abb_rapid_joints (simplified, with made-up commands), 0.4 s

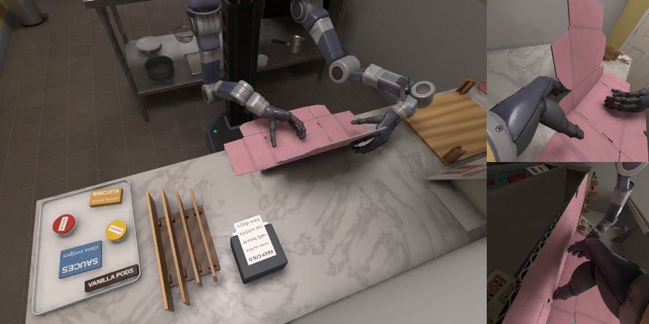R joints -3 12 -8 111 34 -60 -98, 535 -42 835, 88 2 -47, 0 100 5, 92, tips 15 -7 124, 21 100 125, 4 101 125, -12 102 122, -28 100 104. L joints 15 68 4 34 58 -101 -19, 621 165 890, -42 -66 -62, -84 54 0, 93, tips 15 9 124, 21 -97 127, 4 -102 126, -12 -102 122, -28 -101 104. Torso joints 439. Base. Camera 1029 -406 1567, -52 20 -83, 33 94 3
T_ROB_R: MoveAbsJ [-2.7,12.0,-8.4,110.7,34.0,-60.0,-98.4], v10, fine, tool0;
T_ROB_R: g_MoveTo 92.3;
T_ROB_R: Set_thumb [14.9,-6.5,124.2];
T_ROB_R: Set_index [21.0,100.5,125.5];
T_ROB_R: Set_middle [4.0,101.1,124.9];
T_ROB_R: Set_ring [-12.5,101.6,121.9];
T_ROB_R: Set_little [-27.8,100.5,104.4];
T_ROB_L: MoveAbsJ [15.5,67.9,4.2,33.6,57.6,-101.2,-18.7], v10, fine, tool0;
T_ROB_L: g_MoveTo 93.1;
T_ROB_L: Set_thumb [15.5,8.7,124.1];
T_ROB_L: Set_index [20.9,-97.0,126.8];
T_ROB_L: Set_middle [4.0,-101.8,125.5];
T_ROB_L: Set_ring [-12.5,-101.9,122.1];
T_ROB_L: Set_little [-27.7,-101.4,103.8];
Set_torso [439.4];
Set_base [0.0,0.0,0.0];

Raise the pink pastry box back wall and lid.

T_ROB_R: MoveAbsJ [-3.2,16.9,-8.8,109.9,30.9,-67.9,-93.2], v50, fine, tool0;
T_ROB_R: g_MoveTo 92.7;
T_ROB_R: Set_thumb [18.9,-8.5,124.2];
T_ROB_R: Set_index [34.0,97.3,126.6];
T_ROB_R: Set_middle [4.0,102.1,124.9];
T_ROB_R: Set_ring [-12.5,102.6,121.8];
T_ROB_R: Set_little [-27.9,101.3,104.2];
T_ROB_L: MoveAbsJ [22.3,77.0,1.1,21.5,54.4,-103.6,-33.9], v200, fine, tool0;
T_ROB_L: g_MoveTo 61.2;
T_ROB_L: Set_thumb [15.0,-9.4,124.8];
T_ROB_L: Set_index [20.9,-83.7,125.7];
T_ROB_L: Set_middle [4.0,-82.1,125.5];
T_ROB_L: Set_ring [-12.5,-83.6,121.9];
T_ROB_L: Set_little [-27.8,-86.3,108.9];
Set_base [0.1,0.1,0.0];
